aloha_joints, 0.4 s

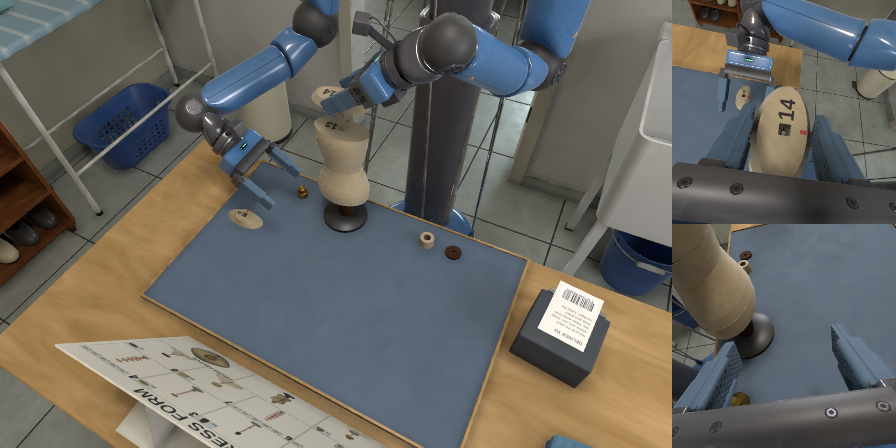R joints 22 3 82 53 -105 74, 422 -165 129, 0 83 -55, 100 0 -1, 89. L joints -21 -5 131 48 -98 130, 347 -61 334, 0 -79 -61, -100 0 0, 56. Torso joints 835. Base. Camera 930 278 821, -53 -33 -78, -48 88 -5
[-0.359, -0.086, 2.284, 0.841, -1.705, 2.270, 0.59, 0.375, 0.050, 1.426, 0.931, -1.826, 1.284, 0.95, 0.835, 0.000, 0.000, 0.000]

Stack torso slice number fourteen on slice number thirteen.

[-0.363, -0.121, 2.231, 0.832, -1.644, 2.207, 0.51, 0.376, 0.050, 1.426, 0.931, -1.826, 1.283, 0.95, 0.835, 0.000, 0.000, 0.000]
